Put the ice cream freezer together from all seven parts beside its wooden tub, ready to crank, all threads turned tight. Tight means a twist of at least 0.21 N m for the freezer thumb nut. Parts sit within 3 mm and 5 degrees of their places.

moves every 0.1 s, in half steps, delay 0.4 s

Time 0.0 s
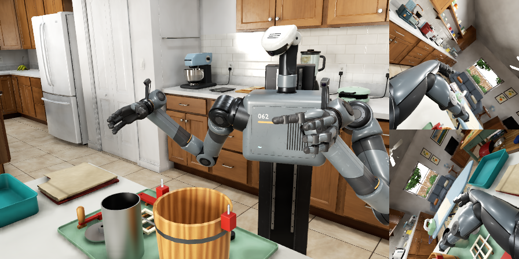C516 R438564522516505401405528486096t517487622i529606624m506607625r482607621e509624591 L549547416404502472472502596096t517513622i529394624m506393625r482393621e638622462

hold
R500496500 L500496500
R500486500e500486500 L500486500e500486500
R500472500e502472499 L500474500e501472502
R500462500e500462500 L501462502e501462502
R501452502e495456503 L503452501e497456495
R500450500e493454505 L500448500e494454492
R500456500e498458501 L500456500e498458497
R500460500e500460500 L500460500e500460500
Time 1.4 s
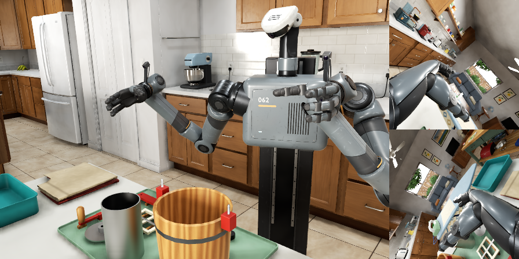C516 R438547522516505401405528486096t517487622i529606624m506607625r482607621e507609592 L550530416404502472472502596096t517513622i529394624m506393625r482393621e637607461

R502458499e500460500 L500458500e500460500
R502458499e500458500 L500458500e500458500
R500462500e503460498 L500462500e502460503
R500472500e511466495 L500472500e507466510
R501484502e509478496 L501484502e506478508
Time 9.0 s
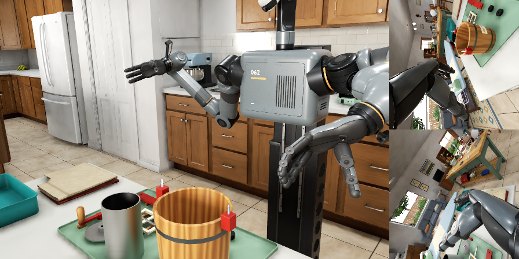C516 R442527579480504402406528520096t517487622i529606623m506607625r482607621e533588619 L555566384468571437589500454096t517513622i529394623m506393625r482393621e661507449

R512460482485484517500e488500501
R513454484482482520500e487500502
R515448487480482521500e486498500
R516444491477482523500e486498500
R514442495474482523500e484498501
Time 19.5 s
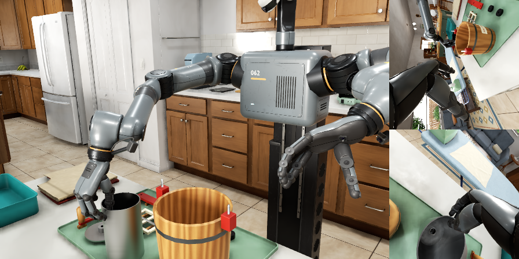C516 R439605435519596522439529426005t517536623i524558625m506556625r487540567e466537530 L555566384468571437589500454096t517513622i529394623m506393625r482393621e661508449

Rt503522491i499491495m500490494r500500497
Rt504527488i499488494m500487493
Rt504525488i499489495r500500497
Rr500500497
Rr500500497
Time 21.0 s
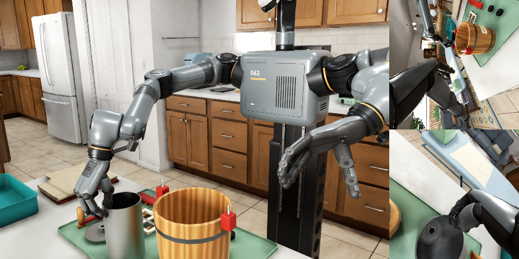C516 R439605435519596522439529426000t517540622i524553624m506553624r487541558e466537530 L555566384468571437589500454096t517513622i529394623m506393625r482393621e661508449

R500380500e504450499
R504378499e508450494
R517384496e514450488
R534388489e519452482
R559400479502502499500e524456479
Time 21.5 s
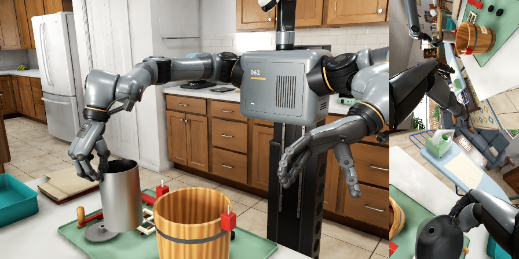C516 R438577435519596522438529427000t516540622i524553624m506553624r487542557e464525532 L555566384468571437589500454096t517513622i529394623m506393625r482393621e661507449

R580416472e528462474
R595436469t504524489m500486492r500501499e530466472
R603450466
R604472465500502500500
R606502464
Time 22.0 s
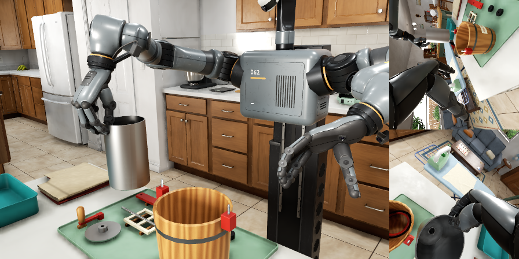C516 R448547432519596521438529427000t517540622i524553624m506553624r487542557e468512529 L555566384468571437589500454096t517513622i529394623m506393625r482393621e661507449

R596530466
R578548473e519512475
R555552482
R534540489
R518522495
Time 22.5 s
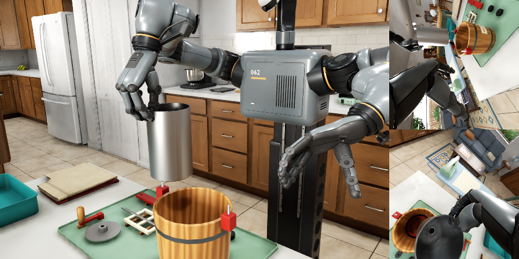C516 R476541422519596521437529428000t517540623i524553624m506553624r486543556e476507520 L555566384468571437589500454096t517513622i529394623m506393625r482393621e661507449

R507508500
L501498502
hold
hold
hold
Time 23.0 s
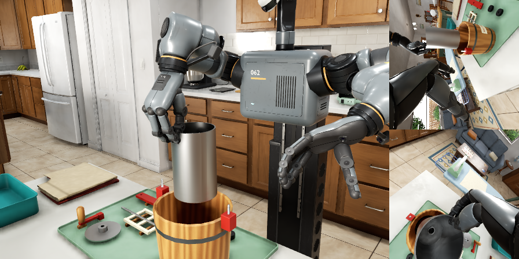C516 R488551418519596521437529428000t517540623i524553624m506553624r486543556e479511516 L555566384468571437589500454096t517513622i529394623m506393625r482393621e661507449

hold
R501496502502502499500
hold
hold
hold
R495522506
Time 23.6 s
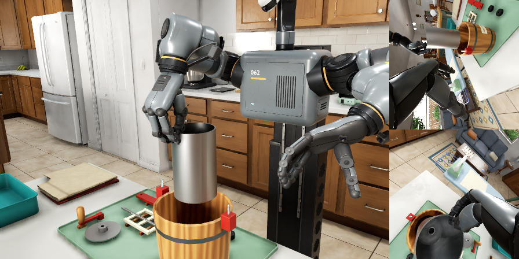C516 R488551418519596521437529428000t517540623i524553624m506553624r486543556e479511516 L555566384468571437589500454096t517513622i529394623m506393625r482393621e661507449

R489550512499500503500
R492574513498500504500
R501588512495500503500e476534519
R507594510493500505500e480536516
R508596509493500507500e482540517
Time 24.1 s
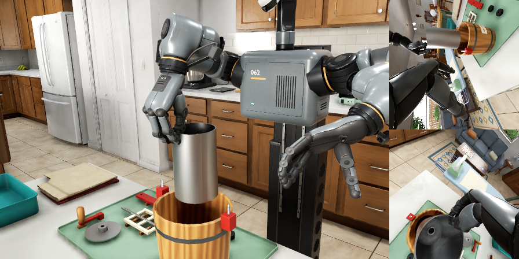C516 R488553418520596521436529429000t517540622i524553624m506553624r486543556e478512516 L555566384468571437589500454096t517513622i529394623m506393625r482393621e661507449

R508592509495500506500e488542511
R508586509493500505500e490538507
R507566507495500503500e495528503
R505544507497500502500
R502520503
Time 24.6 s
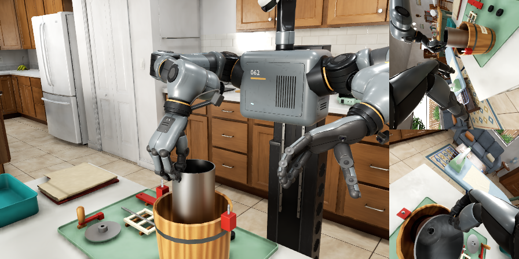C516 R487578421514598517435522427000t517540623i524553624m506553624r486543556e473522520 L555566384468571437589500454096t517513622i529394623m506393625r482393621e661507449

hold
hold
hold
hold
hold
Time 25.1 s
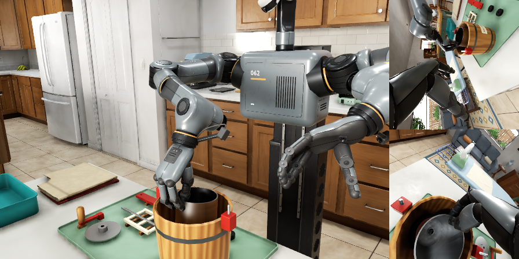C516 R489594422511599513434517426000t517540623i524553624m506553624r486543556e471529522 L555566384468571437589500454096t517513622i529394623m506393625r482393621e661508449

hold
hold
hold
R501496502
hold
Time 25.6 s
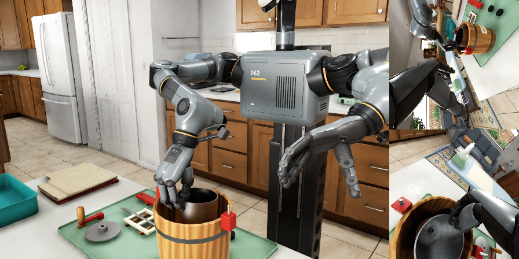C516 R489594422511599513434517426000t517540623i524553624m506553624r486543556e471529522 L555566384468571437589500454096t517513622i529394623m506393625r482393621e661508449

hold
hold
hold
R501502502500500500500
R499506503498500501500
